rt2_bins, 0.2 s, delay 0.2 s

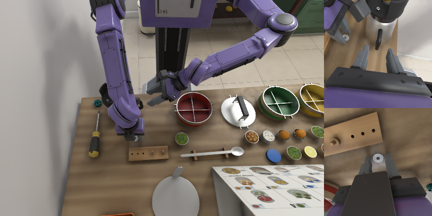R 654 -167 21, 0 1 -100, 2 -100 -1, 37. L 518 -104 100, 9 -76 -64, -99 -11 0, 45. Base. Camera 895 -59 674, -50 0 -87, -2 100 1

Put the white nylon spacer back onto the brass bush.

0 128 128 128 128 128 128 156 128 128 128 128 128 128 133 128 128 128
